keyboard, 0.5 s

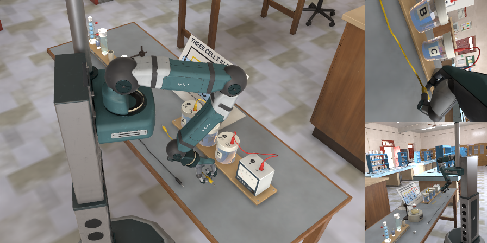R 174 1254 979, 32 87 -39, 77 0 64, 2, tips 18 34 106, 19 57 107, 6 45 63. Base. Camera 1293, 3 69 73, 100 -5 0

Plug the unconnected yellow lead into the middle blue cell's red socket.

> d7 r28 w6 i6 e5 l1 x2
